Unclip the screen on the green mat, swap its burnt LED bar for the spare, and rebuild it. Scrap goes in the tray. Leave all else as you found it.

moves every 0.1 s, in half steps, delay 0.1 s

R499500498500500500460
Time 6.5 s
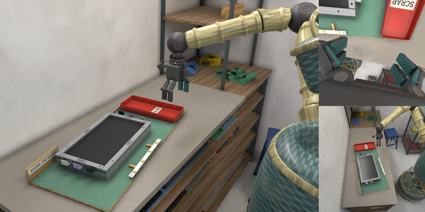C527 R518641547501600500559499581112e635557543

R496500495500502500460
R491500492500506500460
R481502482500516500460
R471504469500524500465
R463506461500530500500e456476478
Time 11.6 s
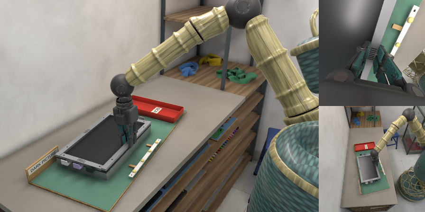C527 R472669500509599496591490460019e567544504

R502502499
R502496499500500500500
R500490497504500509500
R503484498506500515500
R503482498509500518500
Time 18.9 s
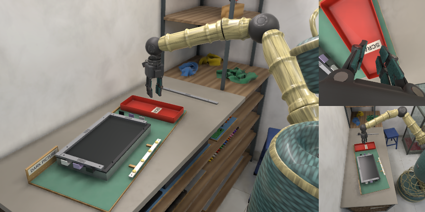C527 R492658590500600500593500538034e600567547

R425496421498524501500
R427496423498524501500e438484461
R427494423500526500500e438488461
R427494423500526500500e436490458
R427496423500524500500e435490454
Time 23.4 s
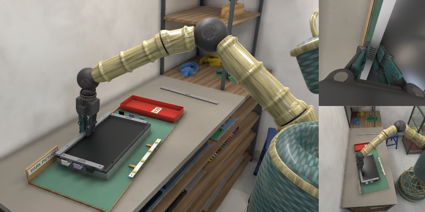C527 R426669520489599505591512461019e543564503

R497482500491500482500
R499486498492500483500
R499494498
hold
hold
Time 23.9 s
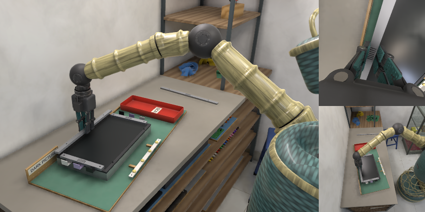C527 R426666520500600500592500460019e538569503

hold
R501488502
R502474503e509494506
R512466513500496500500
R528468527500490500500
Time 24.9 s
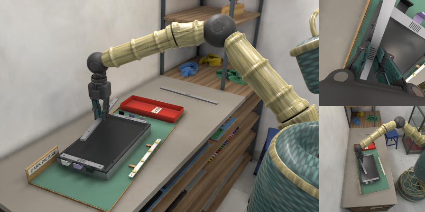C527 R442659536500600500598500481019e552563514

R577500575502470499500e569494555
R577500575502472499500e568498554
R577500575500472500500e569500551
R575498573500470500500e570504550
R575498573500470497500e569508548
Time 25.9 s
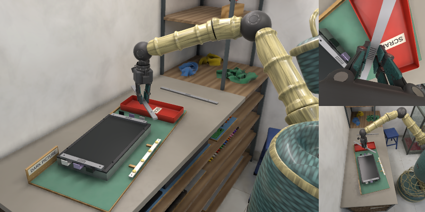C527 R484659577499600499593501537019e591565542

R577500575502470499500e567520535
R577500575502470499500e564522532
R575500573500470500500e564524529
R575500573500472500500e562524526
R577500575502472499500e559526525
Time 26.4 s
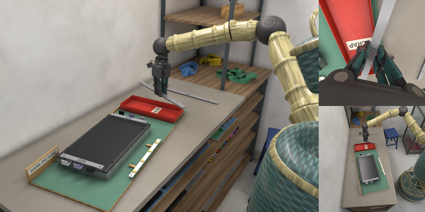C527 R505660598499600499578501562019e610571552

R575504573502470499500e555528523
R573510570502470499500e551530521
R565532563502474499500e544536522
R555554553500480500500
R538572537500486500500
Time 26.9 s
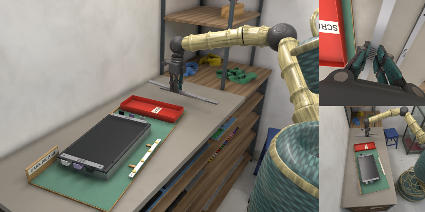C527 R524665618500600500559500580019e625579559

R519578518502492499500
R506564505
R502544499e500520510
R502522499
R500510500
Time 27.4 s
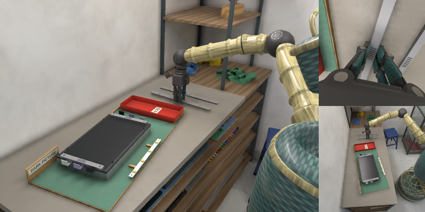C527 R528682622500600500555500583019e627587563

R499504498
R498502497501500502514
hold
hold
hold
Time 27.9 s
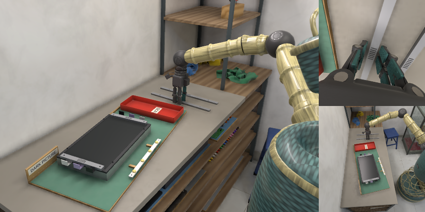C527 R528682621500600500555500583033e627588563

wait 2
R500490500
R500474500
R495444494
R489422486500498500500
R474418469e495468484
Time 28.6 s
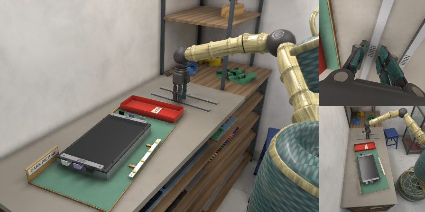C527 R528676621500600500555500583033e627585562

R458430451500496500492e487470482
R442454433e471470482
R431474422500494500500e460472483
R429490416500494500500e455476484
R429498416500494500500e451480485
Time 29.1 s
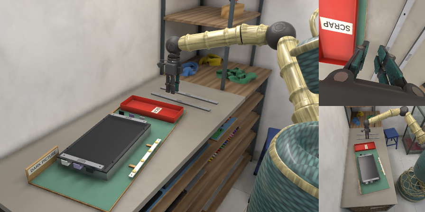C527 R515661607500600500552500585025e622576557

R429500416500494500500e448484484
R427498417498494501500e447484483
R426498415498494501500e444486482
R426498415500494500500e442486479
R429500416500494500500e440488477
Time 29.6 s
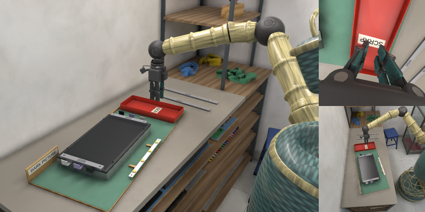C527 R496660584500600500547500588025e607571552

R429500416498494501500e439488476
R429498416498494501500e438490474
R427500417500494500500e437492473
R435500424500496500500e441496475
R442498433498496501500
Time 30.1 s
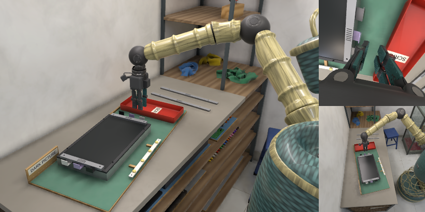C527 R476661561500600500542499591025e590568544

R459500453498496501500
R476500471
R490500487
R498498497
hold
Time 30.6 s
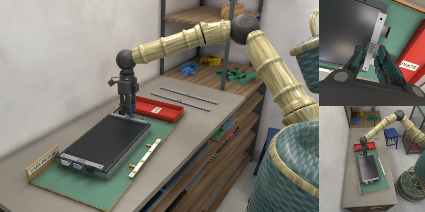C527 R466661549500600500540500592025e581567540

hold
R500508500
R500516500
R500528500
R500534500
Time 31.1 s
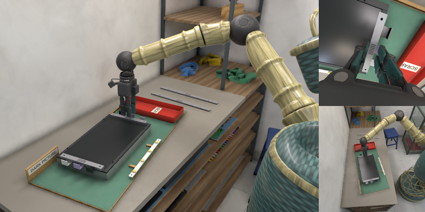C527 R466663550500600500540500592025e580568540

R502532499e497514510
R502524499
R500516500
R499508498
hold
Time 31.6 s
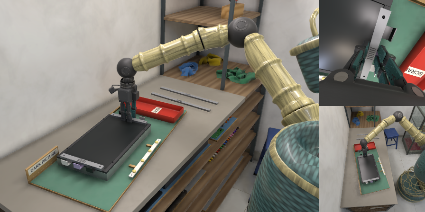C527 R466670550500600500540500592025e579571541

R500504500500500500475
hold
hold
hold
R500504500503500500500
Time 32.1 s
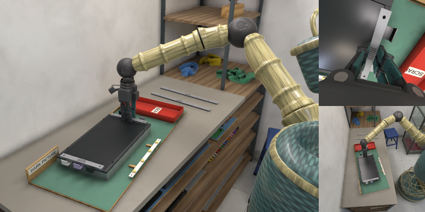C527 R466670549500600499540501592019e579571542

R500504500506500498500
R499502498512500496500
R499500498518500494500
R498500497521500492500
R498504497517500492500
R499502498511500494500
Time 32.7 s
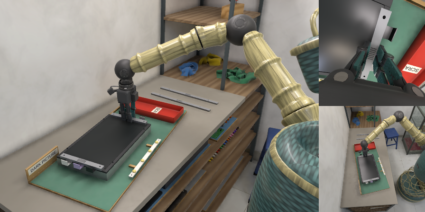C527 R466669549503600509540490591019e575567536

R499500498
R499498498
R500494500494500502500
R501488502486500505500
R502482503482500509500e535522536
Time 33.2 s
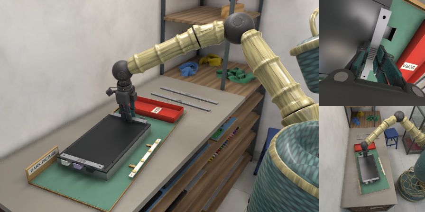C527 R466669549506599512539486591019e574565534

R502484503480500510500
R501490502
hold
R499498498500500500500
hold
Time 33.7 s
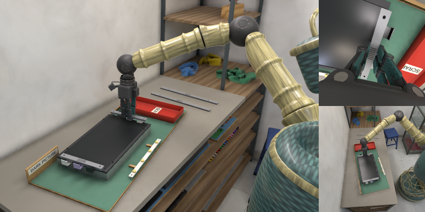C527 R466666550500600500540500592019e580569541

hold
hold
R500488497
R502478499
R506468511
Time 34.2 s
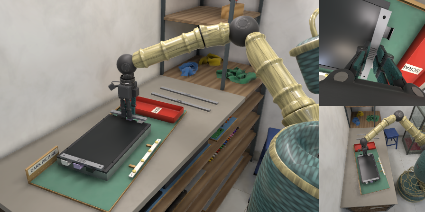C527 R466665550500600500540500592019e580569540

R511466524
R518480544
R526504558e524516525
R527534560e520528530
R524556552e512530526
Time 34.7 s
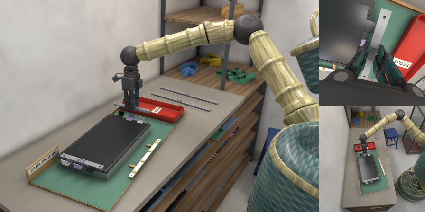C527 R470660559500600500540500592019e585569543

R515568534e501532522
R508570517
R502556506
R500536500
R500518497
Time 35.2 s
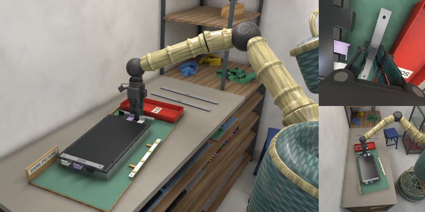C527 R474677567500600500540500592019e585576548

R500510497
hold
R499500498500500500515
hold
R500500500
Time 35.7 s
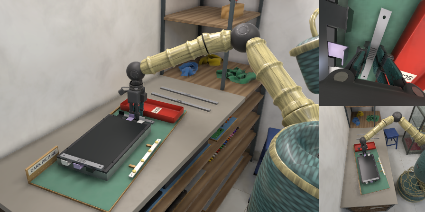C527 R474680567500600500540500592020e584577548

hold
hold
hold
R500488500
R499474498
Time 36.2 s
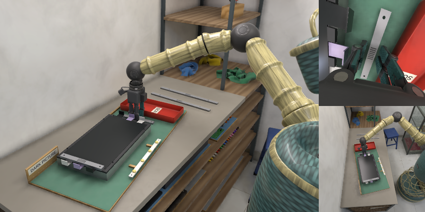C527 R474679567500600500540500592034e584577548

R498448494e511484494
R496428488e513476490
R487424470e503468480
R477432450500500500492e490466473
R467454427e477470470
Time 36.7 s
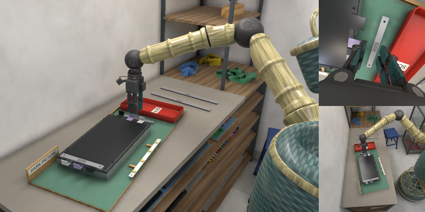C527 R472663562499600500540500592034e587572546

R461472412e467476467
R458486404e459480463
R456494403e457484463
R456496403e455484464
R458496404e454486462
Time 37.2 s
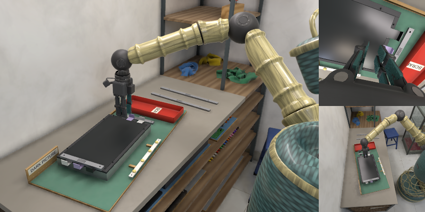C527 R461658538500600501540500592026e578565536

R459496403e454488459
R458496401e455490457
R456494403e453490455
R458494404e451492455
R458494404e452494453
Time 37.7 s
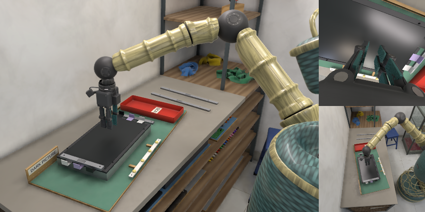C527 R450657511500600501540499592026e565561524

R458496404e451498452
R458496404
R458496404
R459494406e453502448
R461496409e457508453
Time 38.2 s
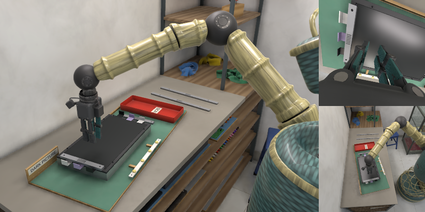C527 R438656485500600501540499592026e551560509

R469508429e463508461
R477518447
R487522472498500501500
R494522489
R500514497
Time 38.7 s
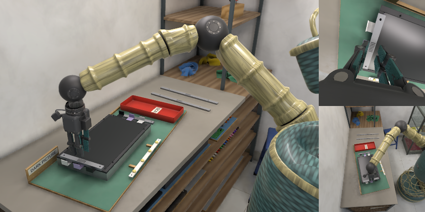C527 R432659470500600500540500592026e542562499

hold
hold
hold
R498508501
R500518500
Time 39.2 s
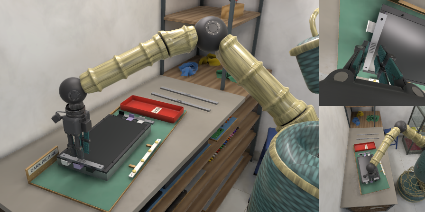C527 R432660470500600500540500592026e542562499

R501530502
R501536502
R501534502
R500524500e493514508
R500514500e495510506
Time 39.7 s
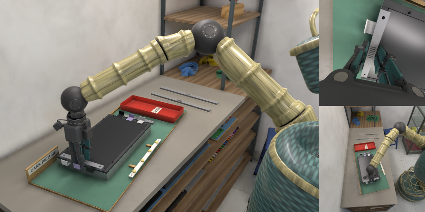C527 R432669470500600500540500592026e540565500

R500508500
R502504499
R502504499500500500474
hold
hold
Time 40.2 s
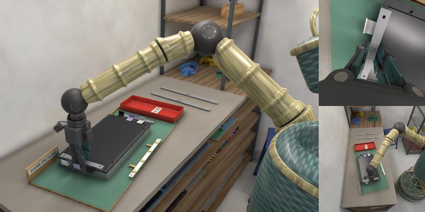C527 R432670470500600500540500592019e539566500

hold
hold
R500502500494500502500
R501502502489500506500
R501500504486500505500
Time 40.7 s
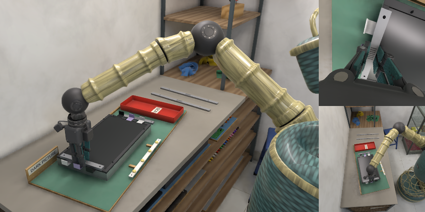C527 R432670470499600497540503592019e539566501

R501500504486500505500
R500502503486500505500
R501502502489500506500
R501500502
R501498502
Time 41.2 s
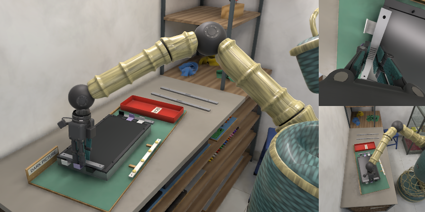C527 R432669470494599486539515591019e543569510

R500494500505500496500
R499488498512500493500
R499482496520500493500
R498482494520500493500
R500488497514500495500
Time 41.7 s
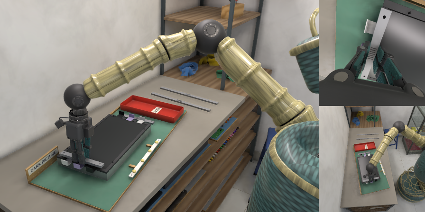C527 R432667470498600496540504592019e542566504

Re496500491
hold
hold
R499498498
hold
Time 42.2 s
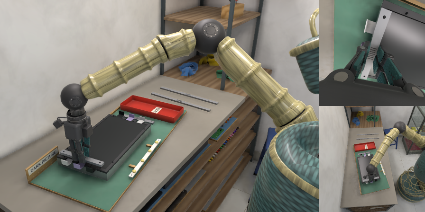C527 R432666470500600500540500592019e540565500

R499500498
hold
hold
hold
R500488500
R500478497
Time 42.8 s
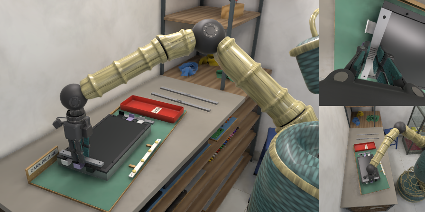C527 R432666470500600500540500592019e540565500

R508468487
R515468474
R525480454
R533494435e510476480
R540506420499500498500e508478477
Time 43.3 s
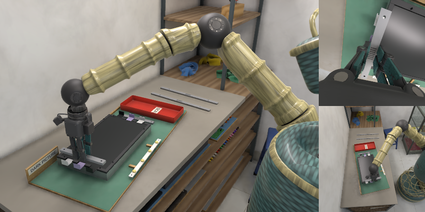C527 R436659462499600500540500592019e543559497

R541514419e504478472
R539532428e498486474
R529550443e489498478
R518564464e481512484
R508568481e477520492
